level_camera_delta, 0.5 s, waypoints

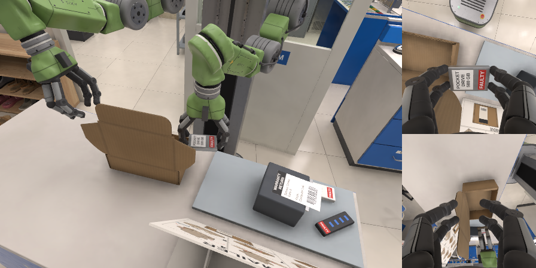R -279 375 485, 38 91 -13, 34 0 94, 40, tips 18 -28 146, 18 28 146, -18 28 147, -18 -28 147. L 32 447 461, 0 100 0, 100 0 -6, 75, tips 18 45 147, 18 -46 147, -18 -45 147, -18 46 147. Base. Camera 573, 4 68 73, 100 -6 0

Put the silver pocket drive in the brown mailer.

R499501500t500500500i500500500m500500500r500500500 L381519519500518500485t500487499i500520498m500521497r500479497 B500500500
